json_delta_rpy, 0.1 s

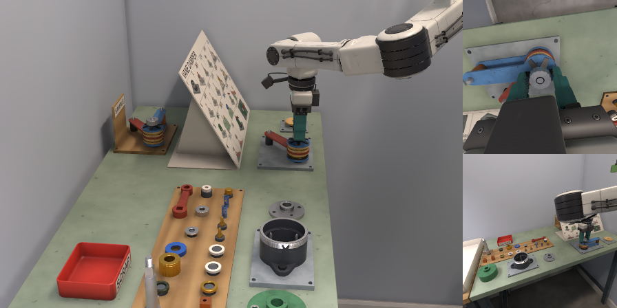R 697 157 953, 0 0 -100, -33 94 0, 41. Base. Camera 326 1598 1603, 33 -84 -44, -93 -36 0

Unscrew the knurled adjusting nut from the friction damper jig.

{"arm": {"rotation": {"roll": 0.0, "pitch": 0.0, "yaw": -7.4}, "grip": 0.01}}
